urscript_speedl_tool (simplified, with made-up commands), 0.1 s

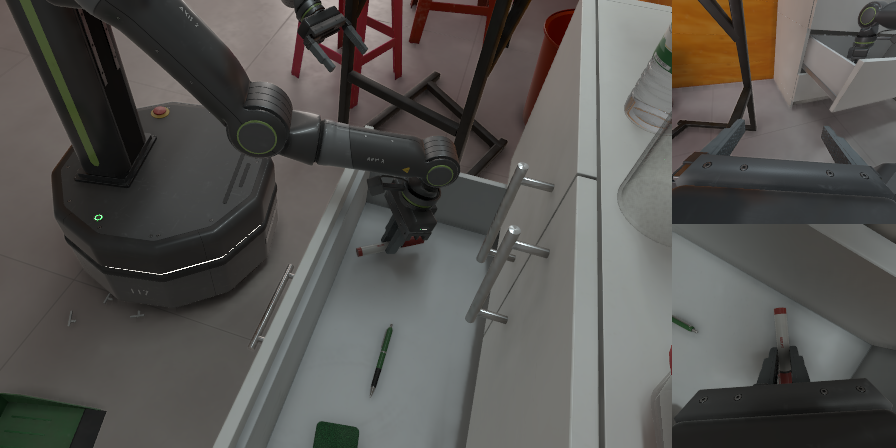R 140 753 590, -25 97 -6, -27 -1 96, 15. L 57 658 1078, 65 46 -60, -66 -4 -75, 110. Camera 800, 4 76 64, 100 -5 0

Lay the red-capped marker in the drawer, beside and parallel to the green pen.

right: speedl(in_tool([0.132, -0.175, 0.014, 0.14, -0.02, -0.86]), a=5)
right: rq_move(255)
left: speedl(in_tool([0.000, 0.000, 0.000, 0.00, 0.00, 0.00]), a=5)
left: rq_move(0)
